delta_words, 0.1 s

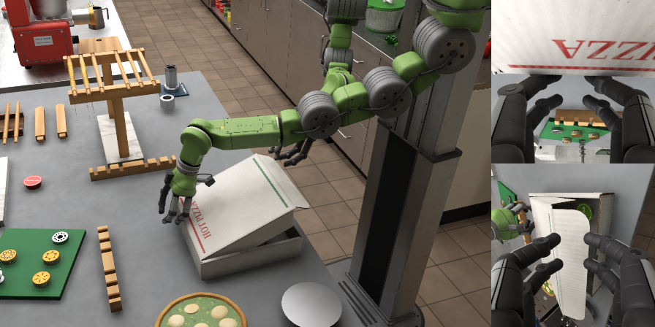R 116 791 1202, -62 74 -25, 69 67 27, 27, tips 19 -22 146, 18 21 146, -18 21 146, -18 -22 146. L -188 904 1069, -34 93 -12, 35 1 -94, 26, tips 19 21 147, 18 -22 147, -18 -21 146, -18 21 146. Base. Camera 1826, 1 56 83, 100 -2 0

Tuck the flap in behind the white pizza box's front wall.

R left 5 up 11 near 2 tipaway 1 tipright 3 open 2t500499500i500502501m500502501r500498501 L right 1 down 2 tipaway 0t500500500i500501500m500500500r500499500 B500500500
